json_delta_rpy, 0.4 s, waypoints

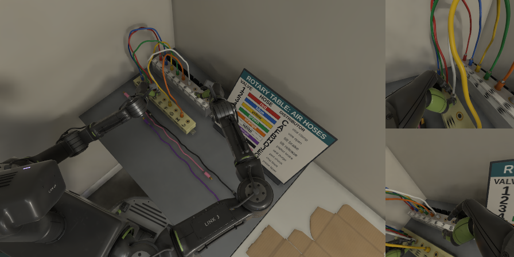R 651 -105 193, 10 76 -64, 96 -23 -13, 13, tips 15 27 124, 15 66 125, 6 44 74, -10 40 66, -21 39 60. L 638 106 72, 56 -32 -76, -51 -86 -1, 0, tips 16 -36 124, 16 -57 125, 7 -45 62, -10 -44 55, -22 -42 51. Base. Camera 130 -299 1034, 38 16 -91, 42 -91 1

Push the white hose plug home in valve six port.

{"right": {"position": {"x": 0.4, "y": 0.1, "z": -0.2}, "thumb": {"thumb_x": 0.2, "thumb_y": 0.0, "thumb_z": 0.0}, "index": {"index_x": -0.1, "index_y": 0.3, "index_z": 0.0}, "middle": {"middle_x": 0.0, "middle_y": -0.1, "middle_z": 0.0}, "ring": {"ring_x": 0.0, "ring_y": -0.1, "ring_z": 0.0}, "little": {"little_x": -0.6, "little_y": 0.1, "little_z": -0.5}}, "left": {"position": {"x": -0.8, "y": -0.7, "z": -8.1}, "rotation": {"roll": 0.2, "pitch": 0.4, "yaw": 0.0}, "thumb": {"thumb_x": 3.9, "thumb_y": -36.6, "thumb_z": -18.9}, "index": {"index_x": 8.1, "index_y": 36.9, "index_z": -22.9}, "middle": {"middle_x": 0.0, "middle_y": 0.0, "middle_z": 0.1}, "ring": {"ring_x": -0.1, "ring_y": -0.1, "ring_z": -0.4}, "little": {"little_x": 0.5, "little_y": 0.0, "little_z": 0.3}}, "base": {"forward": -0.1, "left": -0.1, "turn_left": 0.0}}
